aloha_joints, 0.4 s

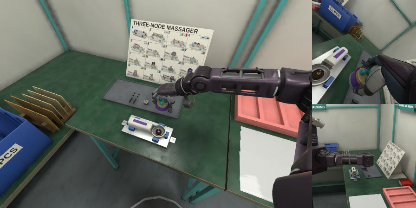R joints 95 53 -108 111 87 -30 2, 490 -80 893, 7 14 -99, 53 83 15, 48, tips 13 8 104, 20 68 105, 5 69 105, -9 36 47, -18 35 43. Torso joints 599. Base. Camera 128 -12 1317, 65 -8 -76, -12 -99 0
[1.661, 0.918, -1.890, 1.944, 1.521, -0.521, 0.030, 0.59, 0.013, 0.008, 0.104, 0.020, 0.068, 0.105, 0.005, 0.069, 0.105, -0.009, 0.036, 0.047, -0.018, 0.035, 0.043, 0.599, 0.000, 0.000, 0.000]

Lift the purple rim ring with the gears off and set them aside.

[1.550, 0.793, -1.788, 1.528, 1.921, -0.594, -0.492, 0.41, 0.014, 0.034, 0.100, 0.018, 0.055, 0.103, 0.005, 0.056, 0.102, -0.009, 0.035, 0.047, -0.018, 0.035, 0.043, 0.598, 0.000, 0.000, 0.000]
